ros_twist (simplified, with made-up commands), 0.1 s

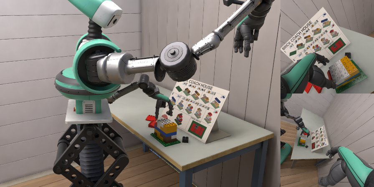R 524 -308 1287, 0 1 -100, 27 96 1, 77, tips 15 1 124, 24 93 125, 6 92 125, -10 40 66, -22 39 59. L 365 123 894, 2 0 -100, -97 -25 -2, 68, tips 15 -6 127, 25 -90 128, 6 -88 128, -10 -40 62, -22 -40 55. Base. Camera -20 -1161 1426, 19 94 -30, 98 -20 -1

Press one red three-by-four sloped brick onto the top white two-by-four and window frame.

right_twist: {linear: {x: 0.000, y: 0.000, z: 0.000}, angular: {x: 0.00, y: 0.00, z: 0.00}}
right_gripper: {position: 0.077}
right_thumb: {thumb_x: 0.000, thumb_y: 0.000, thumb_z: 0.000}
right_index: {index_x: 0.000, index_y: 0.000, index_z: 0.000}
right_middle: {middle_x: 0.000, middle_y: 0.000, middle_z: 0.000}
right_ring: {ring_x: 0.000, ring_y: 0.000, ring_z: 0.000}
right_little: {little_x: 0.000, little_y: 0.000, little_z: 0.000}
left_twist: {linear: {x: 0.000, y: 0.191, z: 0.011}, angular: {x: 0.15, y: 0.05, z: -0.91}}
left_gripper: {position: 0.096}
left_thumb: {thumb_x: 0.000, thumb_y: 0.000, thumb_z: 0.000}
left_index: {index_x: 0.000, index_y: 0.000, index_z: 0.000}
left_middle: {middle_x: 0.003, middle_y: -0.029, middle_z: -0.009}
left_ring: {ring_x: 0.001, ring_y: 0.000, ring_z: 0.011}
left_little: {little_x: 0.000, little_y: 0.000, little_z: 0.000}
cmd_vel: {linear: {x: 0.000, y: 0.000}, angular: {z: 0.00}}
